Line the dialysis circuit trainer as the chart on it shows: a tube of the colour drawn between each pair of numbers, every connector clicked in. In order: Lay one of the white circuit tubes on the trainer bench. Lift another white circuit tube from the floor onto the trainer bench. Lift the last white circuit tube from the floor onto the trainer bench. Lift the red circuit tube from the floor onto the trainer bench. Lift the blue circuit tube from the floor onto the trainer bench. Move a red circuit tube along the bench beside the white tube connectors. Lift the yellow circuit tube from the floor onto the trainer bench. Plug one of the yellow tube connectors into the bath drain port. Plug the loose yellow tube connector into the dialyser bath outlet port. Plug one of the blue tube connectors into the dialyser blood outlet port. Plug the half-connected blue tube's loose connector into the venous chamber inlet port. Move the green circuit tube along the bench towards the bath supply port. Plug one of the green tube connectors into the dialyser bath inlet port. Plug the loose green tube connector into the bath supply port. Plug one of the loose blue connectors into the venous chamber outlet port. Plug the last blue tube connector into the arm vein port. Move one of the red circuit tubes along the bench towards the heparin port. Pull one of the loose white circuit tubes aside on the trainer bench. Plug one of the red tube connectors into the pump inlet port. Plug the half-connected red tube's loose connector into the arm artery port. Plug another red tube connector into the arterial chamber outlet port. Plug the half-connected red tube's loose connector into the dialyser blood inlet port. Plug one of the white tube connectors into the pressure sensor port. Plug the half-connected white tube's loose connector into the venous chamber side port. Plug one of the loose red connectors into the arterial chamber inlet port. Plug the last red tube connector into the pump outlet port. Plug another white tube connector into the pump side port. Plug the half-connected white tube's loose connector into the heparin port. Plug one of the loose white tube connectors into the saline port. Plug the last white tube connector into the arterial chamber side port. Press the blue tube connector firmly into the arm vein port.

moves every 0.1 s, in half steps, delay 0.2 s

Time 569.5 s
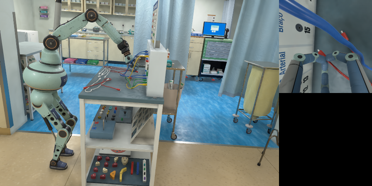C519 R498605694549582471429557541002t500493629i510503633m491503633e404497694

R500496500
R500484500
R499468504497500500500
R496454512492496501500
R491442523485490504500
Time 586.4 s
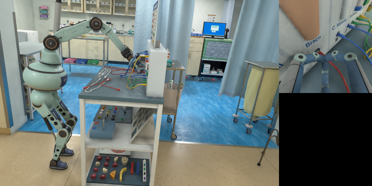C519 R512600674559548436420545460003t500493631i509501632m489505634e412512696

Ri485495490m516492488
Rt500506496
hold
Rt500506495
R508502499499496494500
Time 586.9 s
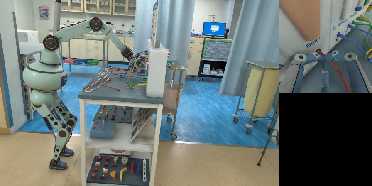C519 R512600675559548436420545460002t500494631i509502632m490505634e412512696

R514504498499492487500
R516502499500492490500
R517500500499494494500m516491487
R520500499501496496500
R518500498501498496500
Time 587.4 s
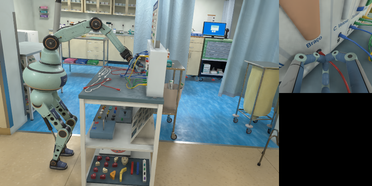C519 R513600675565545438425550457003t500494631i509502632m490507634e412513696

R510502497t500506496m509493492
hold
R500502497
R493502495
R491502496
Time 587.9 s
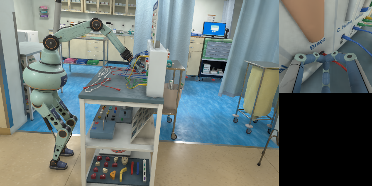C519 R516600675567543439427552456000t500494631i508501631m496504631e413513696

R491500499t500505497i488496493m508494494
Rt500501500i494500498m502498498
Rt500499500i496502499m500499499
Rt500499500
Rt500499500m501499499
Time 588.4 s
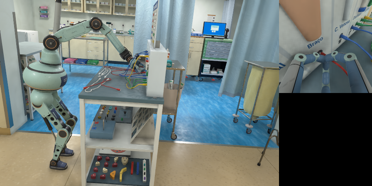C519 R514600675567543439426552456000t500493631i508502632m495504632e412512696

hold
hold
R504502498
R508502499t500502501i497501501m503498501
R511500498
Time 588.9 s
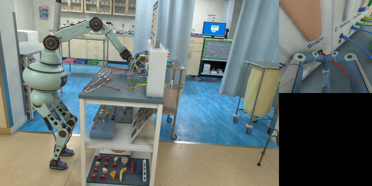C519 R514600675567543439426551456000t500492631i507503632m494505632e412512696

R513500499t500502501m502498501
R511502498t500500499i497501498m501499499
R510500500t500500499i495499496m504497497
Rt500500499i495498496
Rm504497497
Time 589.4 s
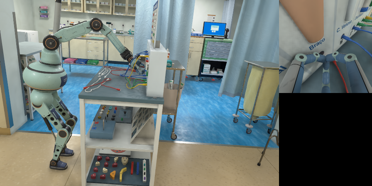C519 R516600675567543439427552456000t500494631i508504634m494505633e413514696

R508500499499500502500
hold
hold
R503502500500500500500
hold
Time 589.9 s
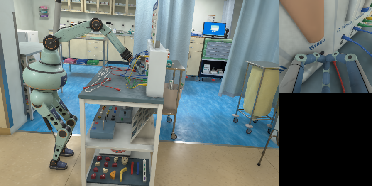C519 R516600674567543440427552455000t500494631i508504633m495505633e413513695

hold
hold
hold
hold
R493494500t500499500i496499498m502498498
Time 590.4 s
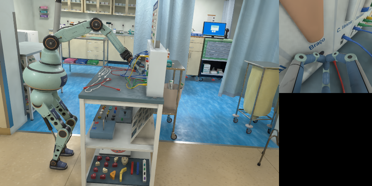C519 R516600674568543440428552455000t500494631i508504633m495505633e413513695

R480488501t500494501i501502499m498501499
R462478502500500503500t500490501i507505499m492504499
R446468503502498504500t500488501i509507499m490506500
R428454505504496508500t500492500i508505500
R413444505505494513500m495502501
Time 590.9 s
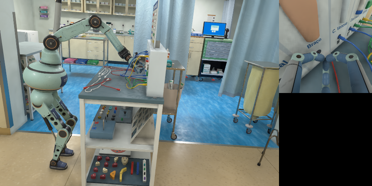C519 R508596675568544441427551455013t500484633i512507632m489508632e409505695

R405436506506492516500
R403434509508490520500
R404432515509488521500t500501500i500499500
R406430519510488524500i499499500
R407430520510486524500
